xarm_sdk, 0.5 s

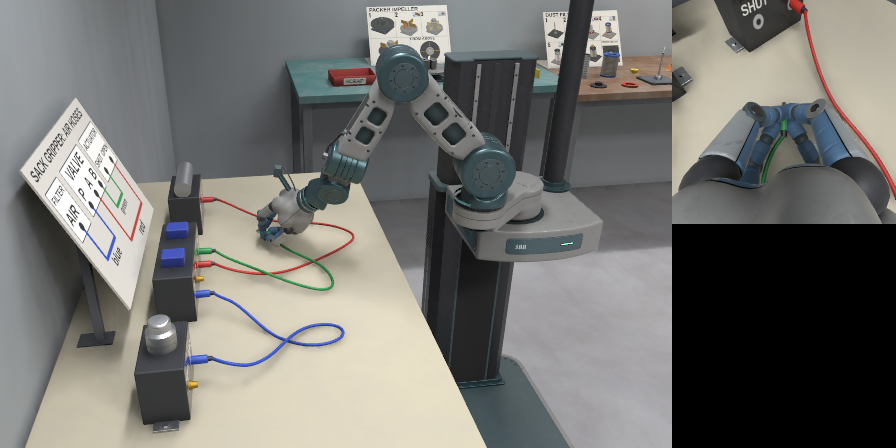R -37 -577 33, -52 -58 -63, -23 80 -55, 5, tips 0 -6 157, 11 0 158, 0 19 156, -19 0 156. Base. Camera 1375 -604 747, -88 12 -45, 14 99 0
arm.set_servo_cartesian([-36.6, -576.7, 32.8, -139.1, -33.2, 170.4])
arm.set_gripper_position(27)
arm.move_thumb(0.0, -5.6, 157.2)
arm.move_index(10.6, 0.0, 157.8)
arm.move_middle(0.0, 18.5, 155.9)
arm.move_ring(-18.6, 0.0, 155.9)
base.move(0.0, 0.0, 0.0)

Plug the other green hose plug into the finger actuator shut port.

arm.set_servo_cartesian([-57.4, -596.6, 60.6, -138.9, -33.0, 177.1])
arm.set_gripper_position(0)
arm.move_thumb(0.0, 13.7, 144.4)
arm.move_index(-18.8, 0.0, 136.7)
arm.move_middle(0.0, -7.1, 140.4)
arm.move_ring(7.0, 0.0, 140.4)
